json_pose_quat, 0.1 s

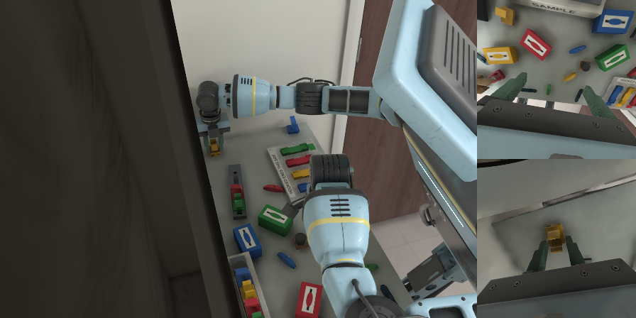R 549 -588 35, 1 0 -100, -100 -4 -1, 35. L 359 -69 189, 0 0 -100, 0 -100 0, 110. Base. Camera 599 478 1012, -9 -71 -70, -98 18 -6
{"right": {"position": [0.549, -0.588, 0.035], "rotation": [0.004, -0.720, 0.694, -0.001], "gripper": 0.035}, "left": {"position": [0.359, -0.069, 0.189], "rotation": [0.001, 1.000, 0.000, -0.001], "gripper": 0.110}, "base": [0.000, 0.000, 0.000]}

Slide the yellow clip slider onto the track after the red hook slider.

{"right": {"position": [0.549, -0.588, 0.036], "rotation": [0.005, -0.720, 0.694, -0.002], "gripper": 0.014}}
